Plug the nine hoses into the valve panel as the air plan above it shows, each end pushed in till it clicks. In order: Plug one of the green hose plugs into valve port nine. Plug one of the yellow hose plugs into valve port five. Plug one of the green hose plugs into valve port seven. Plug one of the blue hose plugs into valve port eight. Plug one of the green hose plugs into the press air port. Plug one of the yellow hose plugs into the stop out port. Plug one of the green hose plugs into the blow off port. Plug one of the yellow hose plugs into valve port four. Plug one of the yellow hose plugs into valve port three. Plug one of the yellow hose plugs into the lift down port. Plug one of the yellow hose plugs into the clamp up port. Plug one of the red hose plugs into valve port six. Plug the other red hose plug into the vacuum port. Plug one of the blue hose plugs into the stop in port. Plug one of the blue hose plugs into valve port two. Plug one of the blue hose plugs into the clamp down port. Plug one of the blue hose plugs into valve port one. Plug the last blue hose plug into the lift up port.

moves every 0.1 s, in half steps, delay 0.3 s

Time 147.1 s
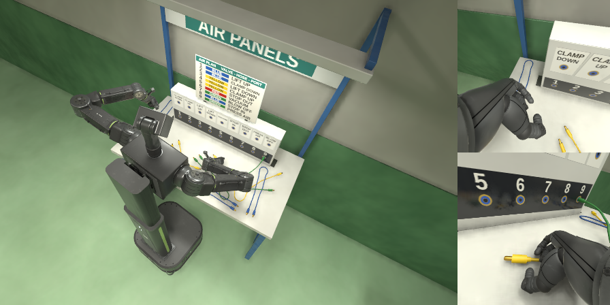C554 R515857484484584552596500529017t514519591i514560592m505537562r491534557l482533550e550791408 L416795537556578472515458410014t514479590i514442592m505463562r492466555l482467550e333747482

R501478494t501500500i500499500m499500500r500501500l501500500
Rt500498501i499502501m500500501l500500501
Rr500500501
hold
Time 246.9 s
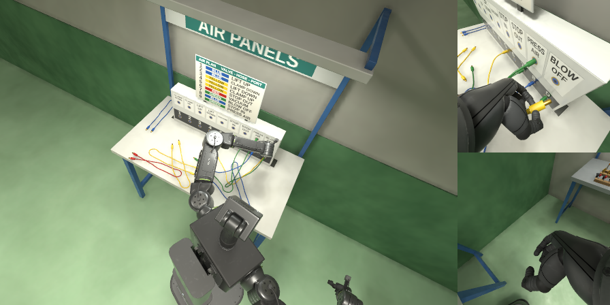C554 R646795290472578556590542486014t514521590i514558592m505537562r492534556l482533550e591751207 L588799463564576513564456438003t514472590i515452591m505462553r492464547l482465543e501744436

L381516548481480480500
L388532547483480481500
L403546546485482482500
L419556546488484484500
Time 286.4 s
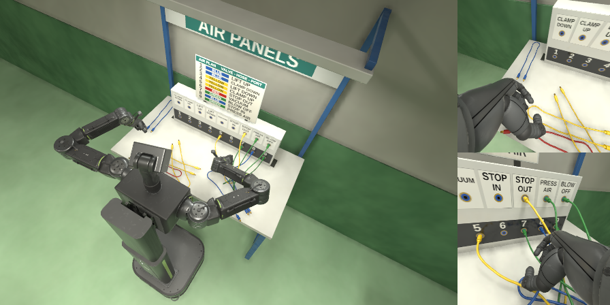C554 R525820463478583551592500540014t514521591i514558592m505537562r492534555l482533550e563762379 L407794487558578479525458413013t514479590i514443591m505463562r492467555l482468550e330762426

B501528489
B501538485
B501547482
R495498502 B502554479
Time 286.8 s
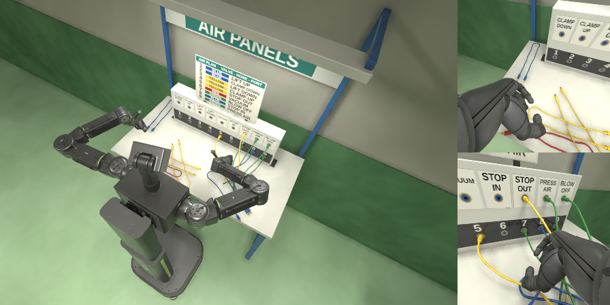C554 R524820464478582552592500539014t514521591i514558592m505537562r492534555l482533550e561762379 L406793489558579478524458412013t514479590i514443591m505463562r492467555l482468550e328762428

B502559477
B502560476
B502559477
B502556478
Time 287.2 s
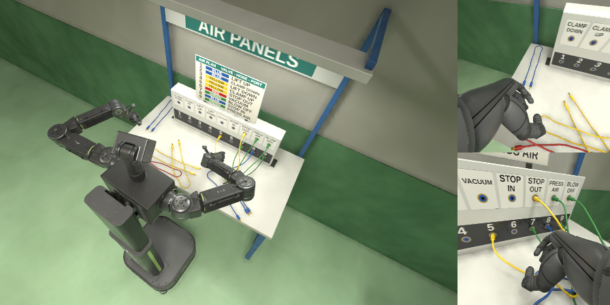C554 R511820470481582553594500534014t514521591i514558592m505537562r492534555l482533550e546762383 L395794502557579475519458411013t514479590i514443591m505463562r492467555l482468550e316762443

B502550480
B501543483
B501533487
B501522492
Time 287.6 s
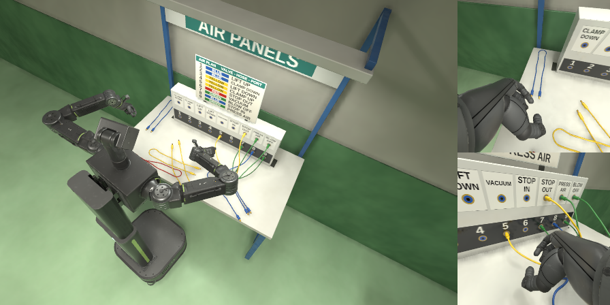C554 R499820478484583554596500528014t514521591i514558592m505537562r492534555l482533550e526762389 L384794516555578471513458410013t514479590i514443591m505463562r492467555l482468550e301762465

B500510496
hold
hold
hold
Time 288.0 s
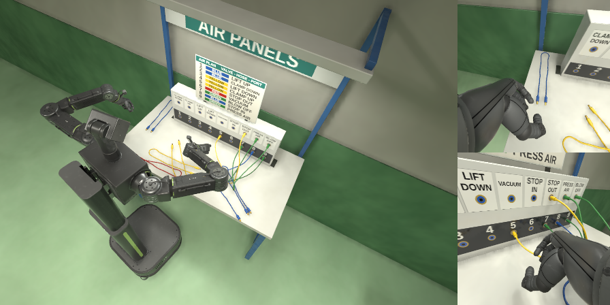C554 R491820483487583555597500524014t514521591i514558592m505537562r492534555l482533550e515762393 L378794526554578469510458410013t514479590i514443591m505463562r492467555l482468550e293762478

hold
hold
hold
hold
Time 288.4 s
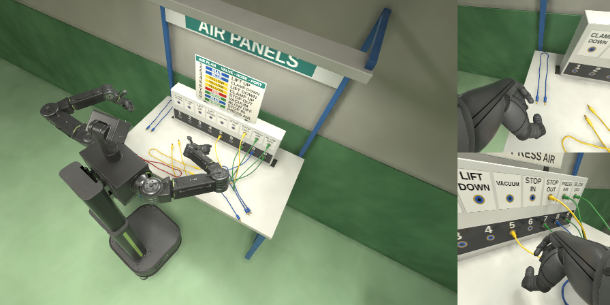C554 R492820482486582555597500524014t514521591i514558592m505537562r492534555l482533550e514762393 L379794525554579469510458410013t514479590i514443591m505463562r492467555l482468550e293762478

hold
R491510504
R476526514
R453548531
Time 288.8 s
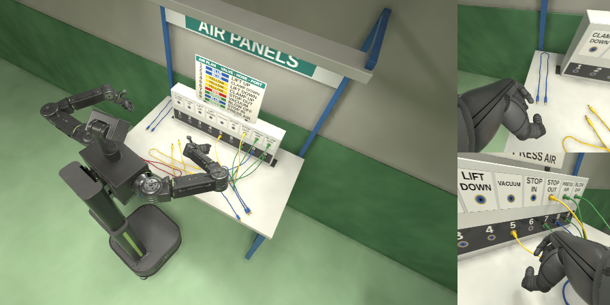C554 R491820483487583555597500524014t514521591i514558592m505537562r492534555l482533550e514762393 L378794526554578469510458410013t514479590i514443591m505463562r492467555l482468550e293762478

R432566544e465548579
R414576555e447558599
R402578560e436560602
R399572561e427560597
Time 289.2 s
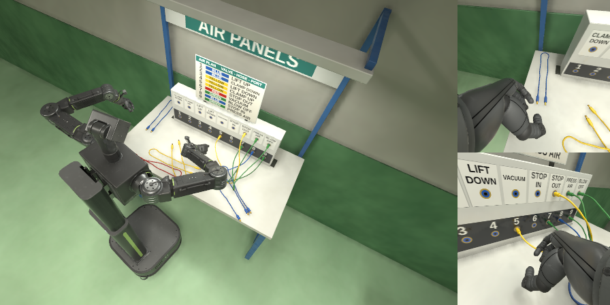C554 R486825486486583555597500524014t514521591i514558592m505537562r492534555l482533550e513765397 L378794526554579469510458410013t514479590i514443591m505463562r492467555l482468550e293762478

R399562558500498500500e423556588
R406550553e426546575
R414542548e426542566
R422534545e429534557
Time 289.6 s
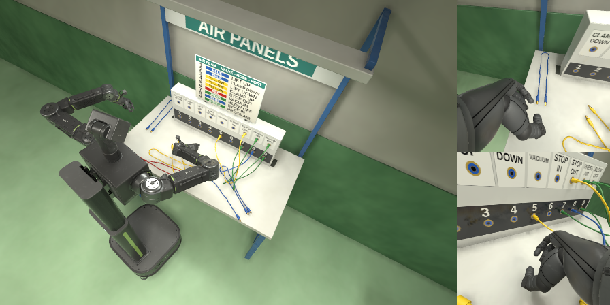C554 R470839496487583555597500524014t514521591i514558592m505537562r492534555l482533550e503775414 L378794526554579469510458410013t514479590i514443591m505463562r492467555l482468550e293762478

R428528542e431532549
R443522532e443524537
R458514522
R476506510
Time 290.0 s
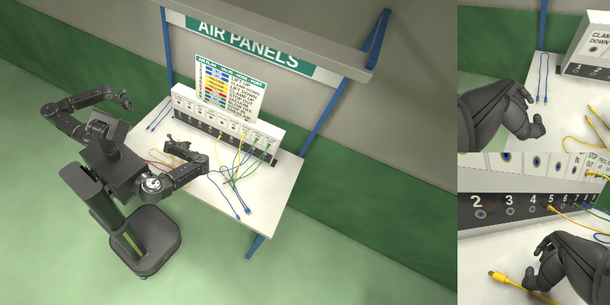C554 R456846505486583554597500525014t514521591i514558592m505537562r492534555l482533550e490783425 L378794526554579469510458410013t514479590i514443591m505463562r492467555l482468550e293762478

hold
hold
hold
hold
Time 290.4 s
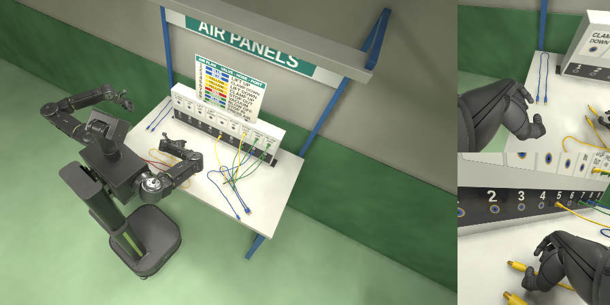C554 R449849509486583554597500525014t514521591i514558592m505537562r492534555l482533550e482786430 L378794526554578469510458410013t514479590i514443591m505463562r492467555l482468550e293762478

R499506502499500502500
R498514508499500506500
R496524516498498512500
R494532522496498516500
R494534522497498514500
R496534516499498511500
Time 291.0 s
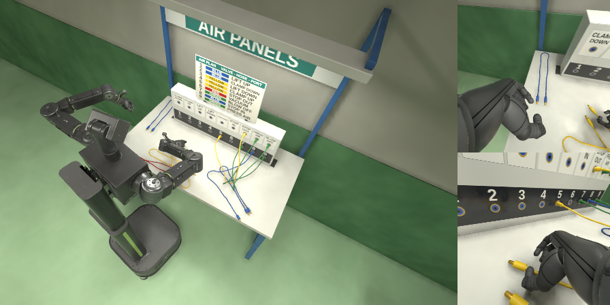C554 R449850510485583554597501525014t514521591i514558592m505537562r492534555l482533550e482787431 L378794526554578469510458410013t514479590i514443591m505463562r492467555l482468550e293762478

R497526510
R498516503
R498508499
R501502498500500500500
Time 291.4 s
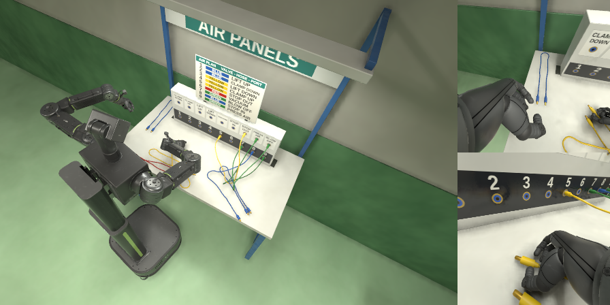C554 R447856514478583552596509525014t514521591i514558592m505537562r492534555l482533550e479790431 L378794526554578469510458410013t514479590i514443591m505463562r492467555l482468550e293762478

hold
Rt500502500i500497500
Rt500504500i500495500
Rt500504500
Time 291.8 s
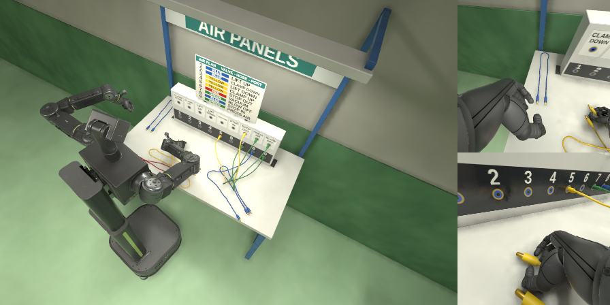C554 R447858514477582552596510526014t514521591i514558592m505537562r492534555l482533550e478791431 L378794526554578469510458410013t514479590i514443591m505463562r492467555l482468550e293762478

Rt500504500i500495500
Ri500495500
Ri500495500
Rt500498499i500499499
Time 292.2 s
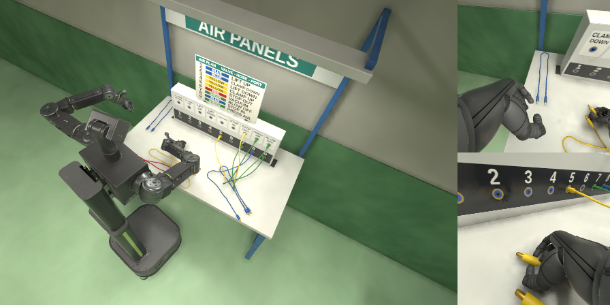C554 R447858514477582552596510526009t514524591i515553592m506537562r492534555l482533550e478791431 L378794526554578469510458410013t514479590i514443591m505463562r492467555l482468550e293762479

R499500497t501508496i502491495m500500499r500500499l500500499
Rt503518490i504484489m500500497r500500498l500500498
Rt503523487i504480486r500500498l501500498
R499498497t503522487m500500497r500500498l501501498
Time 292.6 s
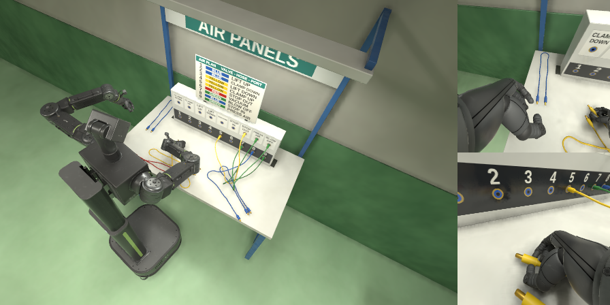C554 R447858514477582552596510526006t514525591i515550592m506537562r492534555l482533550e478791431 L378794526554578469510458410013t514479590i514443591m505463562r492467555l482468550e293762479

R499488497t503520489i504482488m500500497r500500498l501501498
R501476498t502516492i503485491r500500498l500500498
R501458498t502514493i503486492m500500497r500500498l500500498
R501446498t501510495i502489495r500500498l500500498
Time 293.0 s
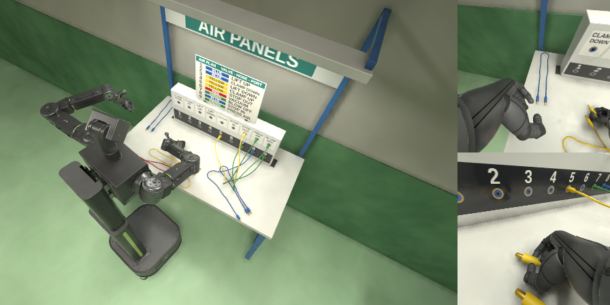C554 R447858514477583552596510526003t515527590i516548591m506537559r492534553l482533548e478791431 L378794526554578469510458410013t514479590i514443591m505463562r492467555l482468550e293762478

R499446497m500500498r500500498
R499456497t502513494i503487493m500500498r500500498l500501498
R499474497t502512494r500501498
R501486498t501511495i502489494m500501498
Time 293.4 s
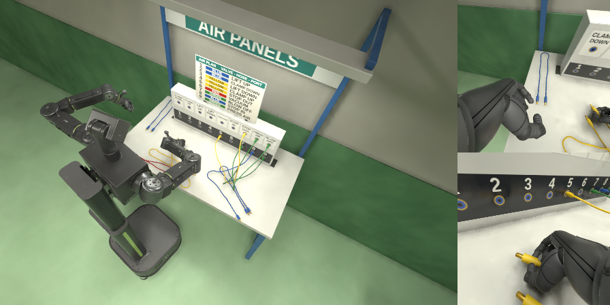C554 R447852514477582552596510526003t514527590i515549592m506537555r492534550l482534545e480789431 L378794526554578469510458410013t514479590i514443591m505463562r492467555l482468550e293762478

Rl500501499
Rr499501499
hold
hold
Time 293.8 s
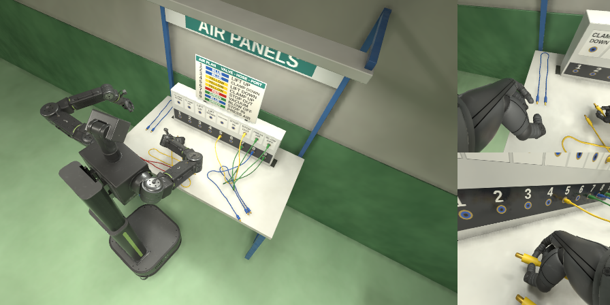C554 R447847514477582552596510526003t514527590i515548592m506537553r492535548l482535543e481787431 L378794526554578469510458410013t514479590i514443591m505463562r492467555l482468550e293762478

R513492498499506506500
R531484499496512511500
R558472498494522522500
R586464498492532530500e541480477
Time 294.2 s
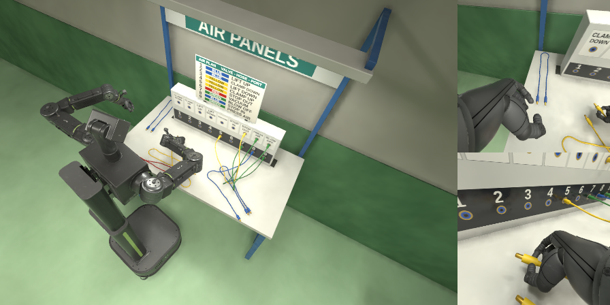C554 R447847514477582552596510526004t514527590i515548592m506538552r491535547l482535543e481787431 L378794526554578469510458410013t514479590i514443591m505463562r492467555l482468550e293762478

R605462493492540539500e551478467
R616466489493546544500e552482460
R614472484498546549500t502512494i502488493r500501500e551492455
R608480483500546548500t502514493i503486491
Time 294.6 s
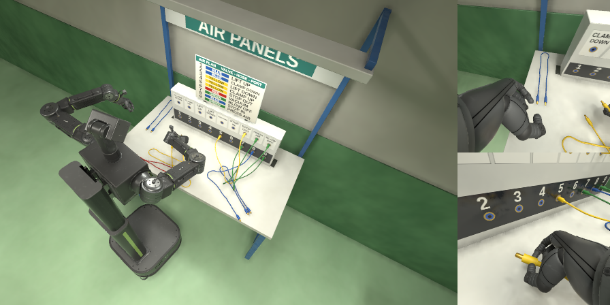C554 R455843515474581552597521515004t514527590i515548592m506538552r491535547l482535543e486785428 L378794526554578469510458410013t514479590i514443591m505463562r492467555l482468550e293762478

R595492482505546549500t503516491i503484489
R580502483508546548500t503519489i502482487
R562510491510544543500t504520488i504481486
R549514502512538536500t504522486i505480484
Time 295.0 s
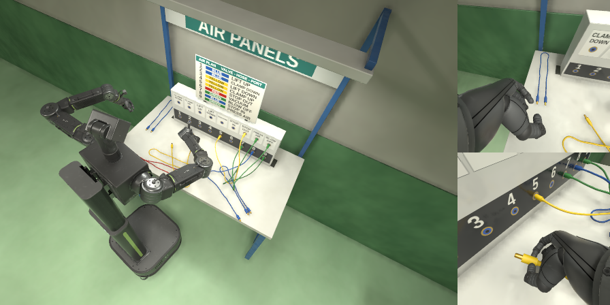C554 R474838513467575558588547489003t514527590i517548592m506538552r491536547l482535543e495783421 L379794526554578469510458410013t514479590i514443591m505463562r492467555l482468550e293762478

R538514519510528526500
R534512533506518517500i505480485
R530508544
R528506548
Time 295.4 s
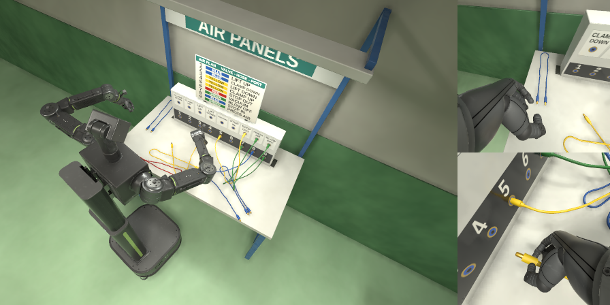C554 R486839512465563570567568472003t514527590i515548591m506538552r491536547l482535543e498786415 L379794526554578469510458410013t514479590i514443591m505463562r492467555l482468550e293762478

R523504541
R517502528
R508498514
R503498504t503520488i504481486
